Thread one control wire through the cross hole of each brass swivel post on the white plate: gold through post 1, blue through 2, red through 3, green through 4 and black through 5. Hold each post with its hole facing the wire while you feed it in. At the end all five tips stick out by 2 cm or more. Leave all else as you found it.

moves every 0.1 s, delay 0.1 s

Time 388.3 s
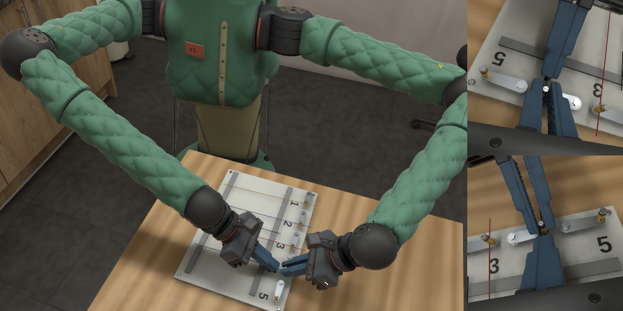C546 R530714371572564474466500406000e394629453 L534714370431571517524500597008e649659461

R499498502
hold
hold
hold
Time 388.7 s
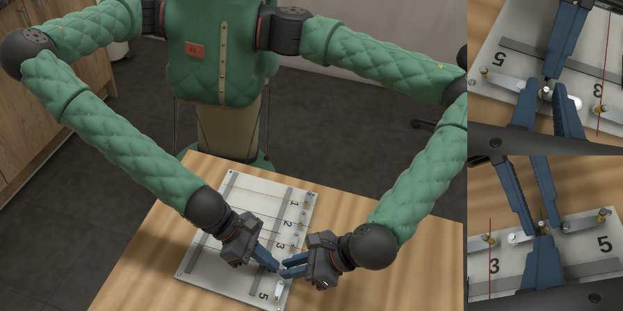C546 R530714371572564474466500406003e394629453 L534714370431570517524500597018e649659461

hold
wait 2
R499497501 L500497501
R496495502 L502496501
R493492505 L504493500500501499500
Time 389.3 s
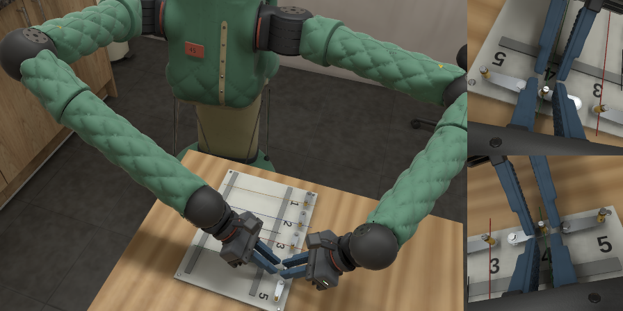C546 R530714371572564474466500406014e394629453 L534714370431570517524500597018e649659461

R489489513 L507489496500502499500
R487488521500499500500 L509487492500503500500
R489491533 L504490484500503500500e483498482
R494495542500499500500 L497495476500504500500e475497475
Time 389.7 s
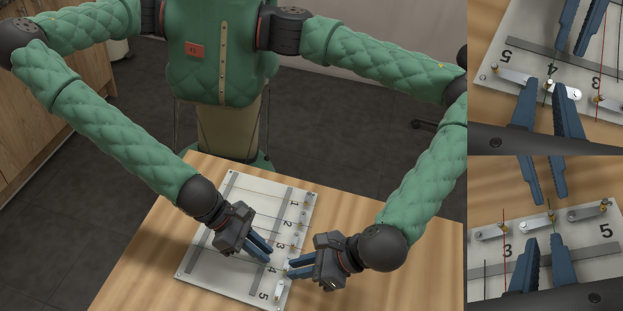C546 R526710378572564474466500406014e390625456 L538710367432571519527500596018e649658460

R496498543500499500500 L492498474500504500500
R497500539 L492500477500504500500
R497502531500499500500 L493500482
R497503525 L494500486499502500500
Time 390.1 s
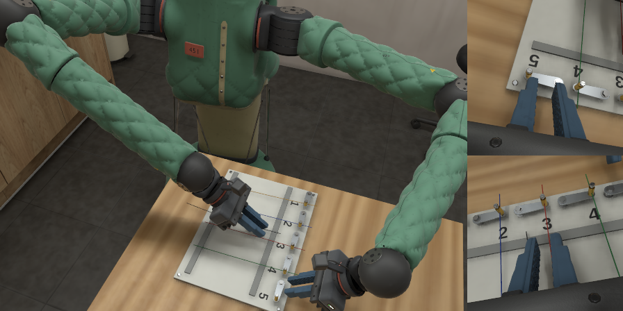C546 R524710394572564475467500405014e388613462 L535710356433570523532499595018e640657452

R497502517500499500500 L495499491
R497501511 L497499495500501500500
hold
hold
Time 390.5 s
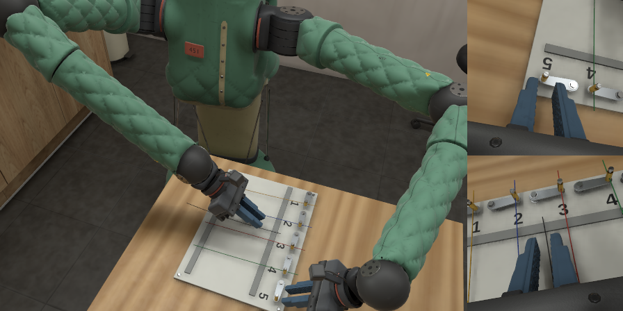C546 R523712400573564475468500405014e388609464 L534710352433570524534500594018e636658448

hold
hold
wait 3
R500501501 L497499503
R500504501500499500500 L494501504
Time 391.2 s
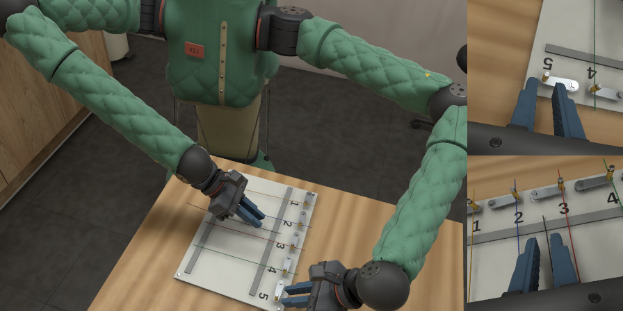C546 R523712400573564476468500405014e388609464 L534710352433570524534500594018e635658448

R499507501 L491503505
R499508501 L490504504
R500507501500499500500 L491503504
R500505501 L493502504
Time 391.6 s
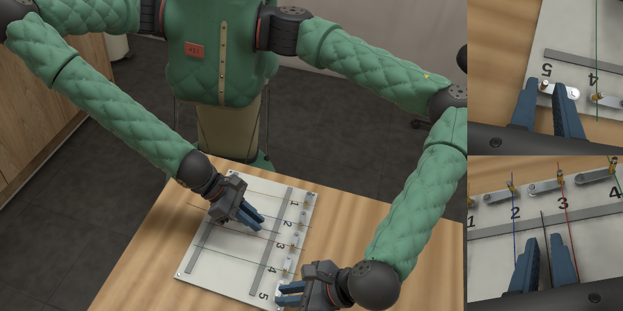C546 R523716400573564476469500405014e387612463 L530712354433570524534500594018e635659447

R499503501 L495501503
L497500502
R500499502 L498499502
R500499502500500500486 L499498502499500499482
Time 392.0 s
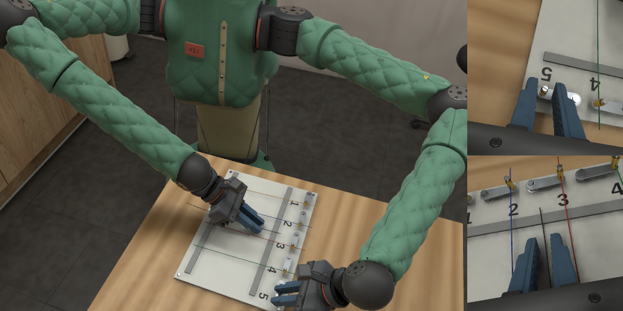C546 R523717400573565477470500405014e387614462 L529714354433570524534500594018e634659447

hold
L500498501500500500500
hold
hold
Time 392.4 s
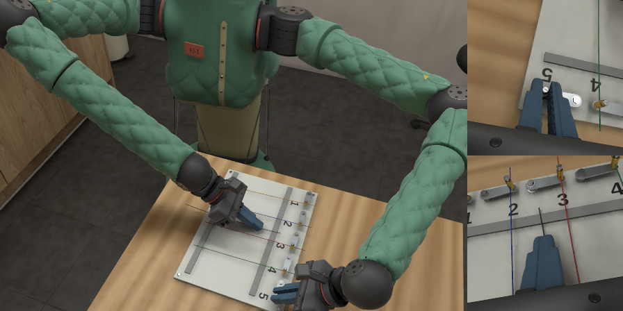C546 R523717400573565477470500405000e387614462 L528713354434571524534500594008e634659447

hold
R500494501 L500498502500499500500e494500495
R499489499 L500498502500498500500
R496483492 L500498502500497500500
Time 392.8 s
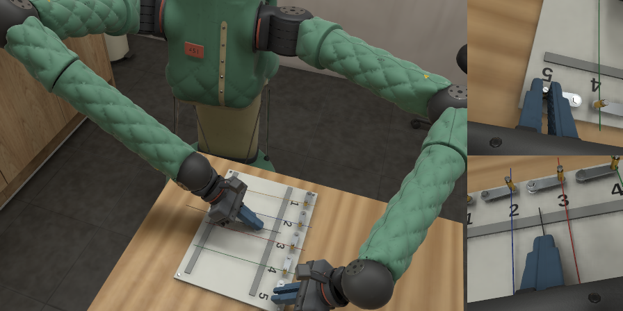C546 R523716400573565477470500405000e387614462 L529713354433571523533500594008e635659447

R493482483500501499500 L500498502500496500500
R490487469e490529491 L499498502500494500500
R487494458500501500500e490538488 L499498502500493500500
R486498455500501500500e492543486 L500498502500491500500
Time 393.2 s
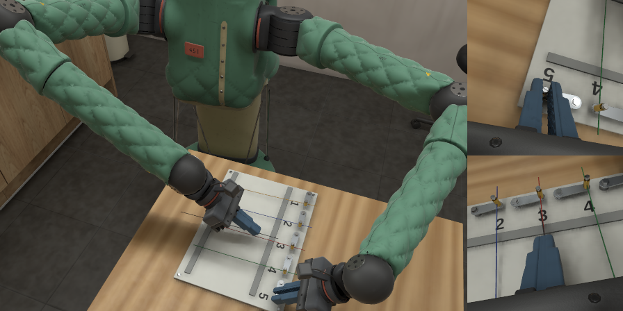C546 R520711390573564477469500405000e383617462 L528713354432571518525500597008e636658449

R485499456499502500500e495543486 L501498502500490500500
R487498460e498538488 L500498502500490500500
R489498466 L500498502500490500500
R491499470500501500500 L500498502500491500500
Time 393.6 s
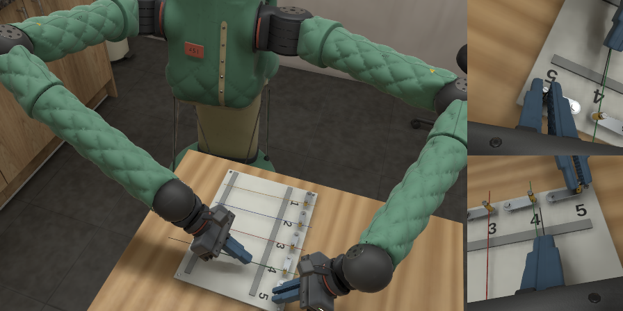C546 R515711372572564475468500405000e380630458 L528713354430571508511500599008e640657452

R493501475500502500500 L501498502500492500500
R498503482 L500498502500493500500
R500505487 L500498502500494500500
R502505492 L499498502500496500500
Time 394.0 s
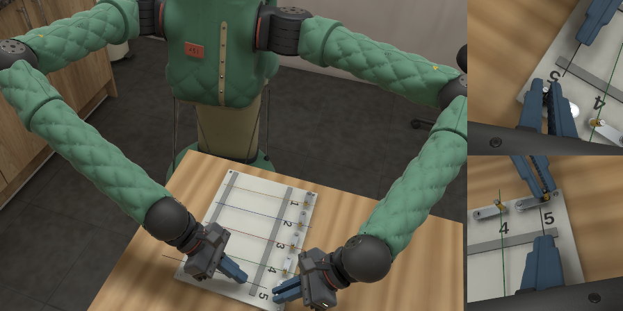C546 R513712362572565475466500406000e381638456 L528713354429571499499500600008e643657455

R502504496 L500498502
hold
hold
hold
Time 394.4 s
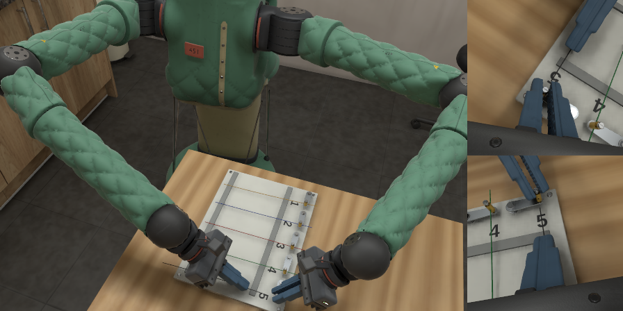C546 R513714360572564474466500406000e382641454 L528713354429571497497500600008e644656456

hold
hold
R502498500
R505498499
R506498499
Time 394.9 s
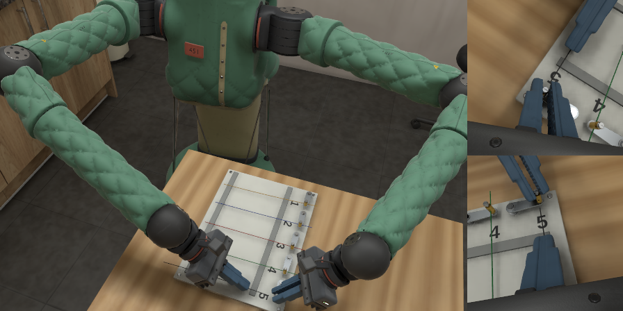C546 R514714360572564474466500406000e383640454 L528713354429571497497500600008e644656456

R504497499
R503497500
R502498501
R502498501
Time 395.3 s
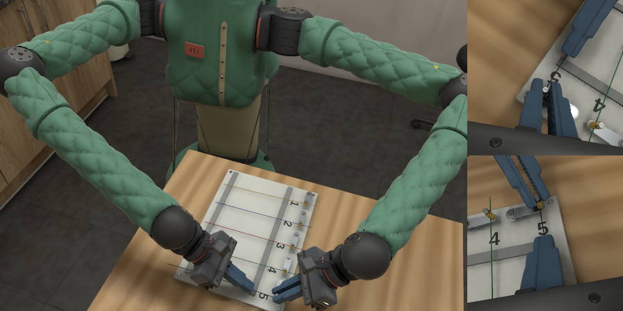C546 R516714359572564474466500406000e385641453 L528713354429571497497500600008e644656456

hold
R502498501
R501498500
R501498500
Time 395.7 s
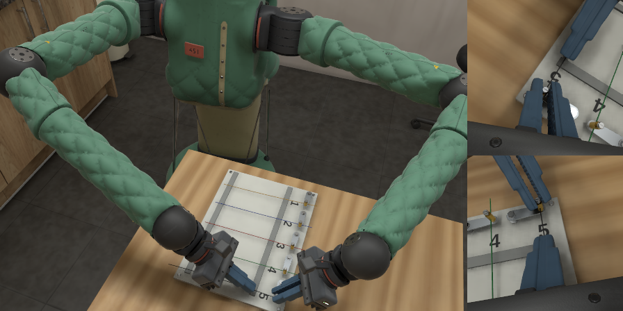C546 R517714359572564474466500406000e385641453 L528713354429571497497500600008e644656456

R500498501
hold
hold
hold
